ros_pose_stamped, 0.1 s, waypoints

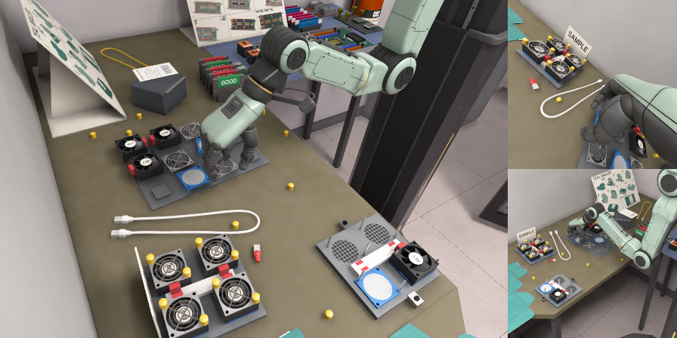R 581 -37 86, -1 -3 -100, 100 -8 0, 30, tips 20 22 149, 20 89 150, 8 52 90, -13 48 80. Base. Camera 889 398 594, -48 -55 -69, -79 61 5
pose: {position: {x: 0.5813, y: -0.0374, z: 0.0864}, orientation: {x: 0.736, y: 0.676, z: -0.011, w: 0.008}}
gripper: {position: 0.0297}
thumb: {thumb_x: 0.0197, thumb_y: 0.0220, thumb_z: 0.1487}
index: {index_x: 0.0199, index_y: 0.0894, index_z: 0.1498}
middle: {middle_x: 0.0079, middle_y: 0.0523, middle_z: 0.0898}
ring: {ring_x: -0.0133, ring_y: 0.0484, ring_z: 0.0798}
base: {forward: 0.0000, left: 0.0000, turn_left: 0.000}

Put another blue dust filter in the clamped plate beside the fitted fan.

pose: {position: {x: 0.6122, y: -0.1016, z: 0.0760}, orientation: {x: 0.736, y: 0.677, z: -0.003, w: 0.002}}
gripper: {position: 0.0302}
thumb: {thumb_x: 0.0197, thumb_y: 0.0223, thumb_z: 0.1487}
index: {index_x: 0.0194, index_y: 0.0898, index_z: 0.1498}
middle: {middle_x: 0.0078, middle_y: 0.0524, middle_z: 0.0897}
ring: {ring_x: -0.0133, ring_y: 0.0487, ring_z: 0.0801}
